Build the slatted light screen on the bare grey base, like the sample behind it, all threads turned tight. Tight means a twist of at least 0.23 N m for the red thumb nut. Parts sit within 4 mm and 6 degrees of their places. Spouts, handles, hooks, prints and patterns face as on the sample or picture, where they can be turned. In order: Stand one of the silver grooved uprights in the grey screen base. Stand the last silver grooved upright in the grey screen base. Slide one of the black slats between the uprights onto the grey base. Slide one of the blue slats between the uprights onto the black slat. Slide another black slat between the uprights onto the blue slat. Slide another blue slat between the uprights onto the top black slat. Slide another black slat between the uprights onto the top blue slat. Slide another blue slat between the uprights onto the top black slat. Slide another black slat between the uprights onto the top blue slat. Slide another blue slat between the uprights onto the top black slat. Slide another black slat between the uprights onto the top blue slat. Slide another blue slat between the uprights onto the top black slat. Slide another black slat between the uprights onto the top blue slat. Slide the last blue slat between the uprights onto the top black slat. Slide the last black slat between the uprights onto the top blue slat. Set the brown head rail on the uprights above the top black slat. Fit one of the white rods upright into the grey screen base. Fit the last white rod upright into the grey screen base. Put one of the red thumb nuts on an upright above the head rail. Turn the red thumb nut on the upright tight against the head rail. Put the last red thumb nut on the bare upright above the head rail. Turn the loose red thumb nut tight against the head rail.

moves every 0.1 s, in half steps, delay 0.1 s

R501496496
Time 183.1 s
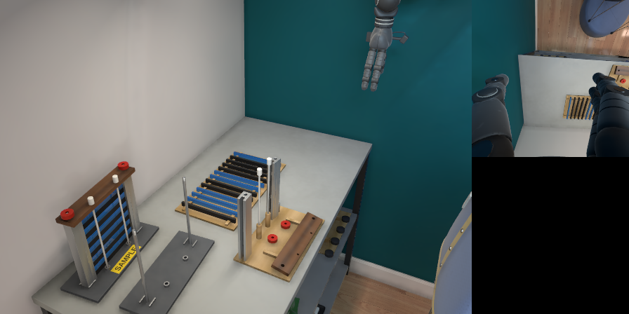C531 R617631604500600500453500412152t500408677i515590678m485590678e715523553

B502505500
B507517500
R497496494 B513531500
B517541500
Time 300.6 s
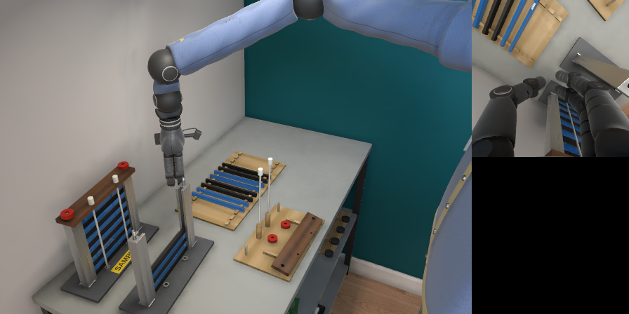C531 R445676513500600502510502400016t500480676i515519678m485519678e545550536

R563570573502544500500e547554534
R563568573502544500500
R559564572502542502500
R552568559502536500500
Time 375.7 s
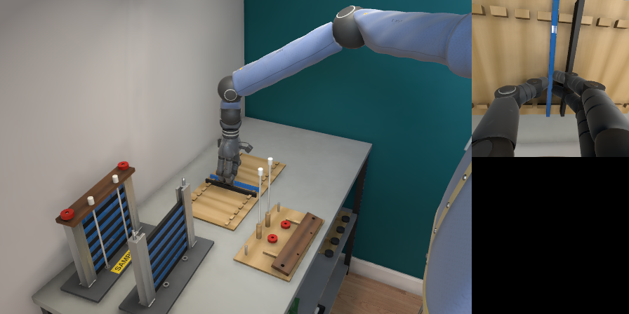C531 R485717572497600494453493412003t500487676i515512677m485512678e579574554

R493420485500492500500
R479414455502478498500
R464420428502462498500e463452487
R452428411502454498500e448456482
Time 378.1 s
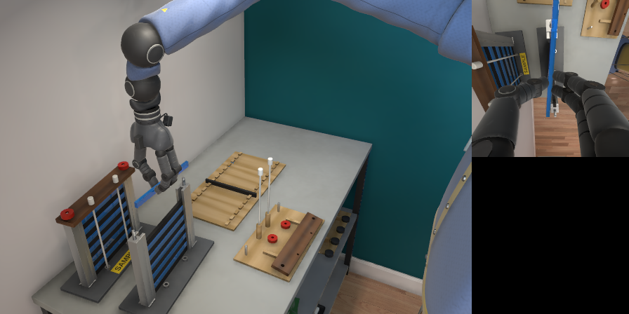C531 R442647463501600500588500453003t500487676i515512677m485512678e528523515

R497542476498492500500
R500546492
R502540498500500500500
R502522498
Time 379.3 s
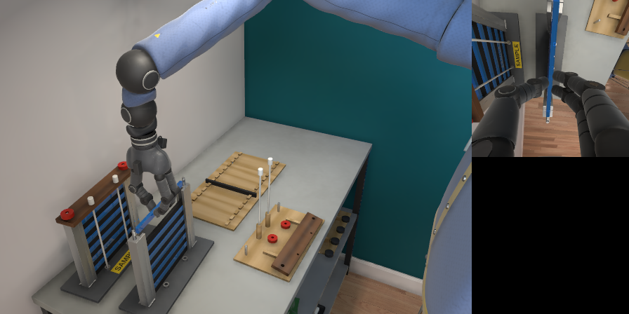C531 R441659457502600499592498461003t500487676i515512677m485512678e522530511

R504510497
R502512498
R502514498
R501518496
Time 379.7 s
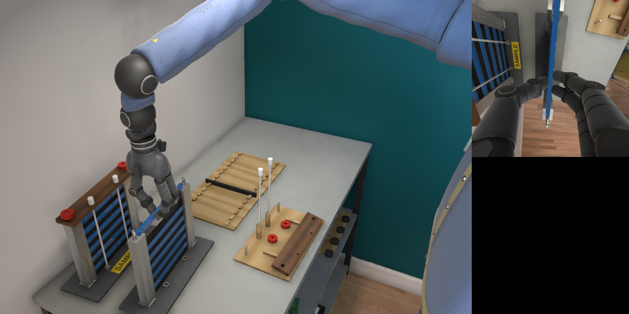C531 R440661457503600500592497462003t500487676i515512677m485512678e522531510

R501518496
R502518498
R502518498
R502518498
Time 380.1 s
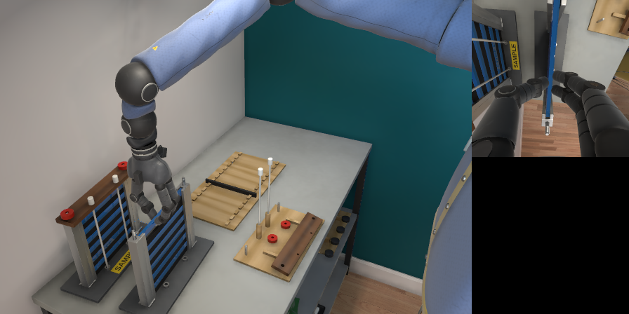C531 R441666456503600500592497462003t500487676i515512677m485512678e521534510

R501516496
R500508498
R500500498
R502498498
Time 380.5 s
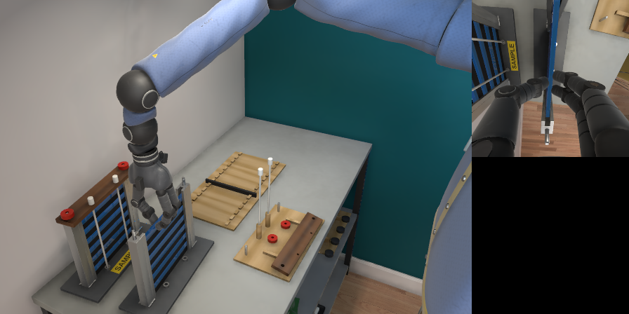C531 R441670456503600500592497462003t500487676i515512677m485512677e520537510

hold
hold
hold
Rt500508497i500494498m500494498
Rt500499500i500499500m500499500
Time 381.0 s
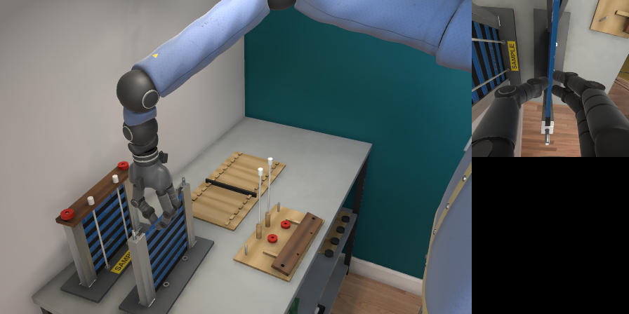C531 R441670457503600500592497462003t500487676i515512677m485512678e520537510

Rt500499500i500501500m500501500
Rt500498500i500503500m500503500
Rt500497500i500504500m500504500
Ri500504500m500504500
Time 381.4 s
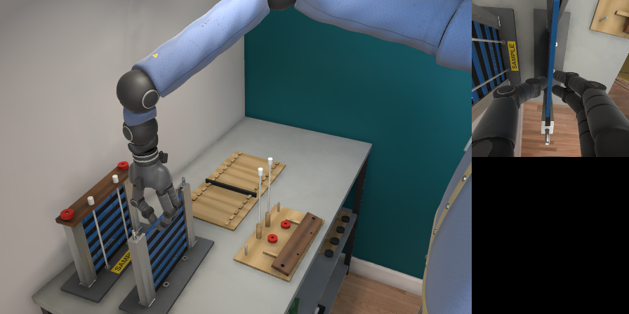C531 R441670457503600500592497462008t500484676i515514678m485514678e520537510

Rt500497500m500503500
Ri500502500m500503500
hold
Rt500499500i500501500
R500486498
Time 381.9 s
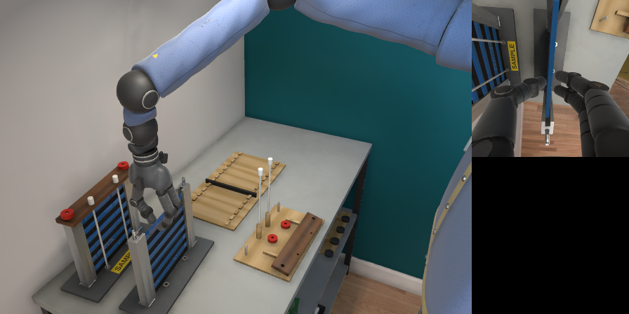C531 R441670456503600500592497462015t500480677i515518678m485518678e520537510

R500464498e501478496
R506440509500508500500
R514426530500520500500
R524430561500536500500
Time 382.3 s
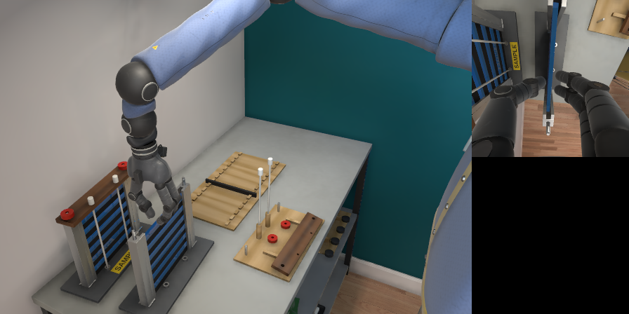C531 R441663457503600500592498460016t500480677i515519678m485519678e522532511

R534448589500552500500
R539466607500560500500e568498568
R540478612500560498500e570504566
R541490608500556498500e567512560
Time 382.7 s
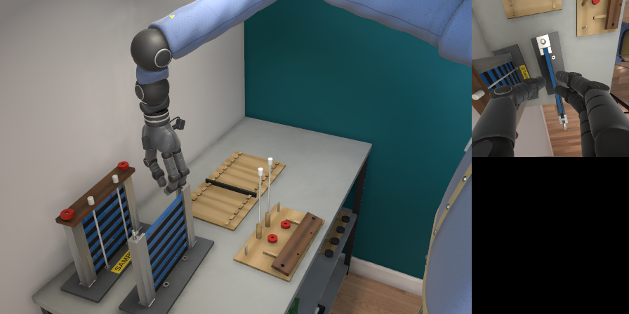C531 R447652475502600499572498431016t500480677i515519678m485519678e535528524

R543506606500548500500e566524558
R544524603502540500500e563528553
R546542599502530500500e558536548
R546556591500522500500e553540543
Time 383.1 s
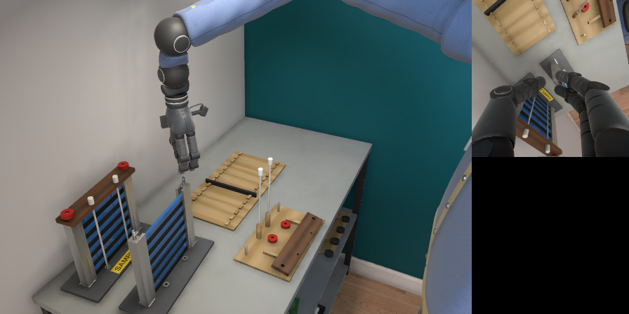C531 R456653499501600498543497410016t500480677i515519678m485519678e550531537

R544562589500518500500
R543566587502518502500
R543566587502522502500
R541566588502526500500
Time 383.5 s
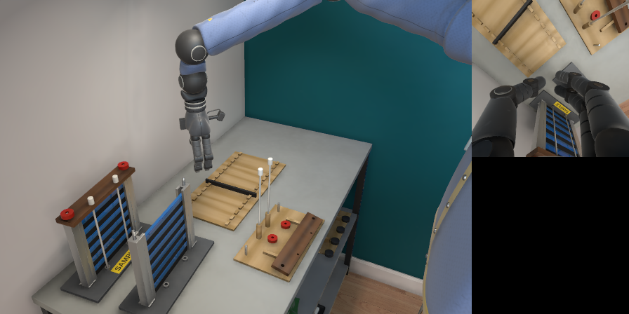C531 R464665517501600497530497405016t500480677i515519678m485519678e562540546

R537566587502532500500e535546522
R535570587502540502500e534548520
R531570588502548502500e530554517
R532572590500552500500e525560515
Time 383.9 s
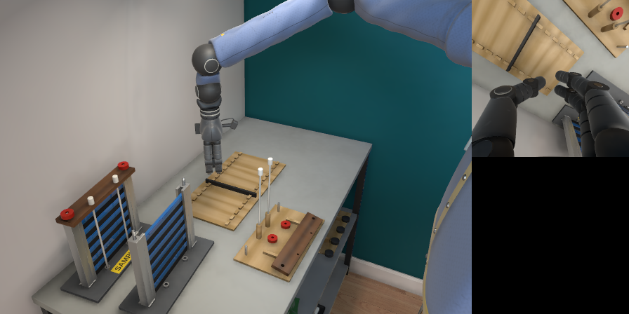C531 R473682539501600498505498400017t500480677i515519678m485519678e571549551

R527570588500556502500e521558512
R524570581502552502500
R518566564502542502500
R512560540502530502500
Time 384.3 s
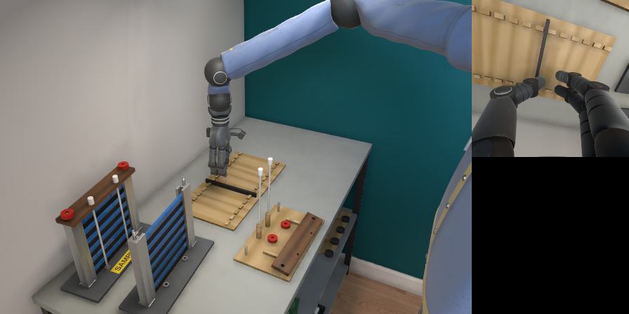C531 R479698558500600497466497406017t500480677i515519678m485519678e576561554

R507550517502516502500
R502532502
R502512498
R502500498
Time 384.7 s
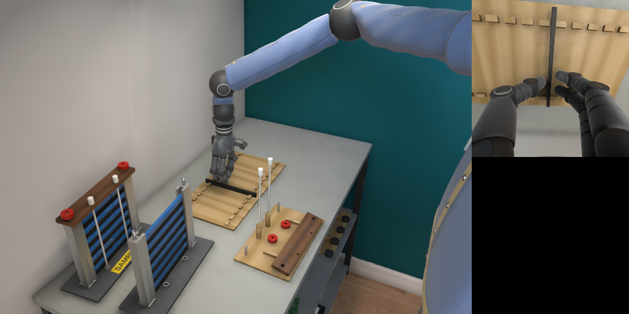C531 R481710564499600498453498412017t500480677i515519678m485519678e576569554

hold
hold
R499510496t500502500i500499500m500499500
R499522496t500507497i500495498m500495498
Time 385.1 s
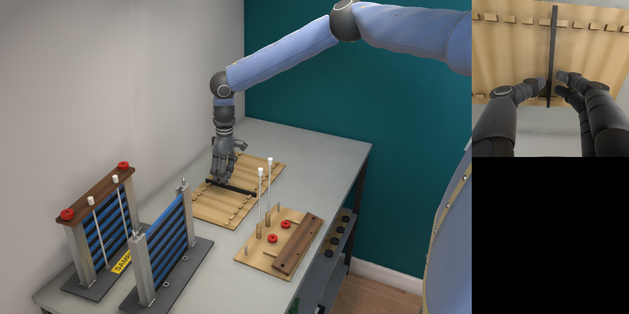C531 R481710565499600498453498412017t500480677i515519678m485519678e576569554

R502524498t500503499i500498500m500498500
R500516498t500508497i500494498m500494498
R502514498t500499500i500500501m500500501
R502514498t500505499i500496499m500496499
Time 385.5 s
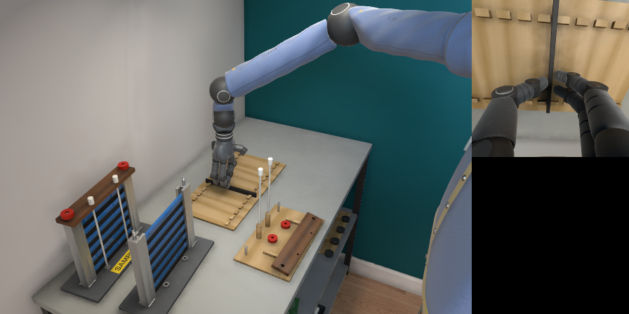C531 R481715565499600498453498412009t500484675i515516677m485516677e575572553

R502508498t500494503i500503501m500503501
Rt500494503i500503501
R501502496t500493503m500503501
Rt500498501m500501501
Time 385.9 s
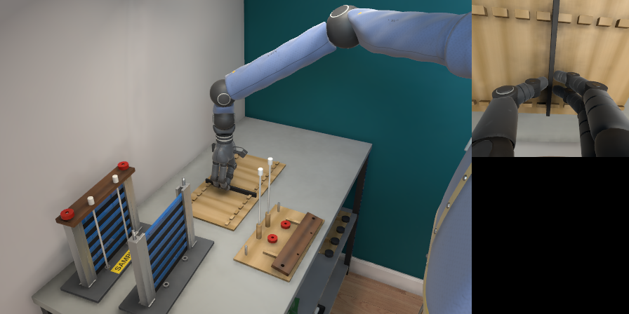C531 R481718564499600498453498412011t500483676i515516677m485516677e574574552

hold
Rt500504500i500496500m500496500
Rt500505500m500495500
Rt500506500i500495500m500495500
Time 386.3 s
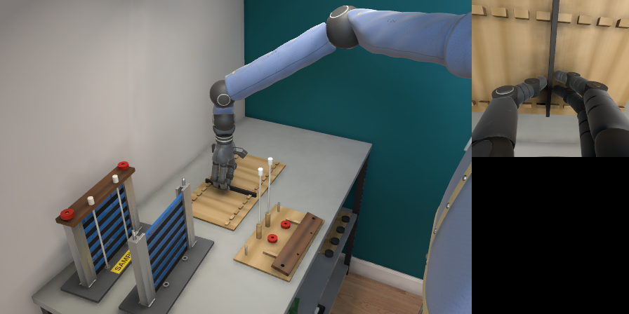C531 R481718564499600499453498412010t500483677i515515678m485515678e574574552

Rt500506500i500495500m500495500
Rt500504498i500498499m500497499
Rt500510495i500493496m500493496
Rt500516492i500488494m500488494
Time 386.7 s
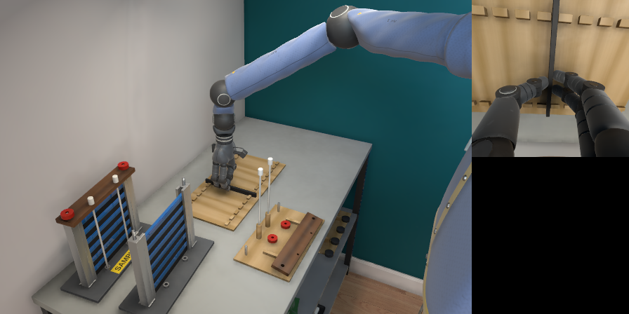C531 R481718564499600499453498412005t500486677i515513678m485513679e574574552

Rt500517492i500487495m500487494
hold
hold
R502482498e489492498
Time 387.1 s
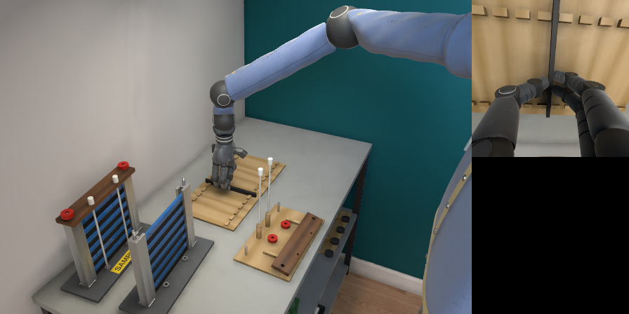C531 R481718564499600498453498412003t500487676i515512678m485512678e574574552

R502464498
R499440494
R495424483500494500500
R479416457500482500500
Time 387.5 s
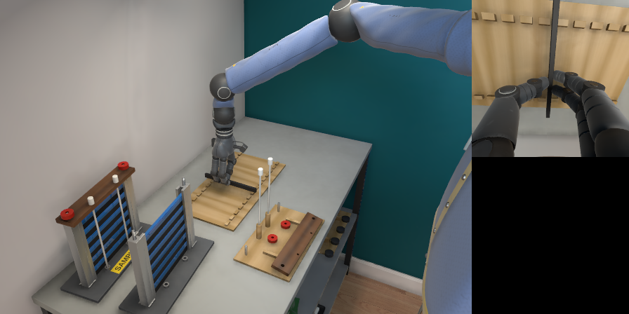C531 R481709564498600499453498412003t500487676i515512678m485512678e576569553

R468420429500470498500
R459426412500462498500
R455428407500460498500e451456479
R455430407500460498500e449454477
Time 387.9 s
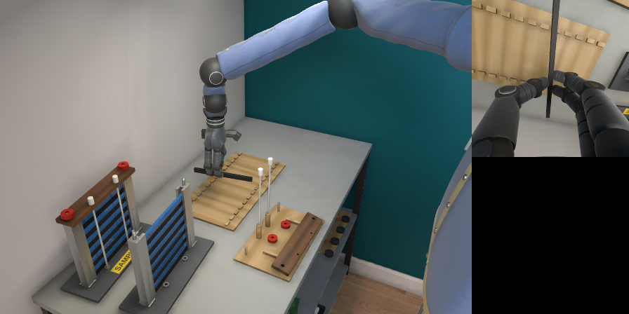C531 R473693549499600498475498403003t500487676i515512678m485512678e573560553

R455428407500458498500e448456475
R458430408500458500500e445460470
R458428408500460500500e449456469
R459432406500460498500
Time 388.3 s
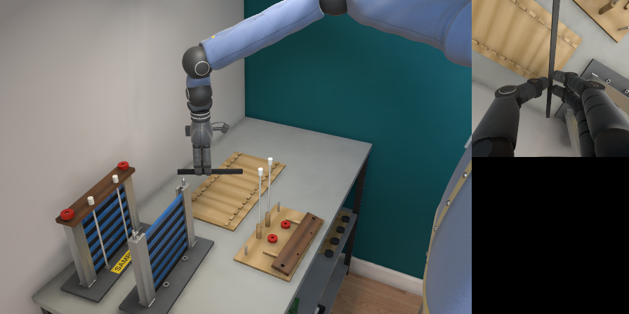C531 R464679530500600499505499400003t500487676i515512678m485512678e563549548

R456428409500460498500
R455428407500460500500
R457430406500460500500
R459432406498460498500e444456454
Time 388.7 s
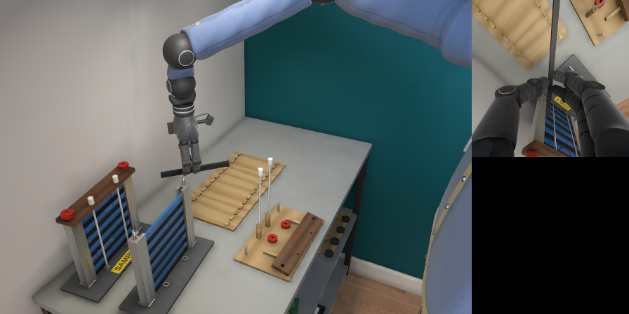C531 R456666513500600499531499405003t500487676i515512678m485512678e553540540

R459436404498458498500
R462442399500456500500
R469454392500454500500
R474462387500454500500e446468443
